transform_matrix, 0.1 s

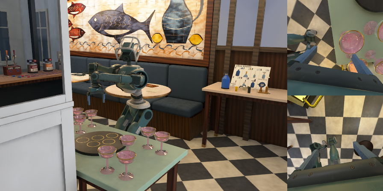R 305 -253 1012, -1 0 -100, -14 -99 0, 110. L 480 305 1012, -1 -1 -100, 100 5 -1, 110. Base. Camera 1139 2062 1512, -51 -83 -23, -85 52 2
right matrix: 0.990 -0.138 -0.005 0.305 -0.138 -0.990 0.003 -0.253 -0.006 -0.002 -1.000 1.012; gripper: 0.110
left matrix: -0.048 0.999 -0.010 0.480 0.999 0.048 -0.010 0.305 -0.010 -0.011 -1.000 1.012; gripper: 0.110
base: 0.000 0.000 0.000

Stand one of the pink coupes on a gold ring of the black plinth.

right matrix: 0.990 -0.138 -0.005 0.305 -0.138 -0.990 0.003 -0.252 -0.006 -0.002 -1.000 1.012
left matrix: -0.048 0.999 -0.010 0.480 0.999 0.048 -0.011 0.304 -0.010 -0.010 -1.000 1.012
base: 0.003 0.005 0.004
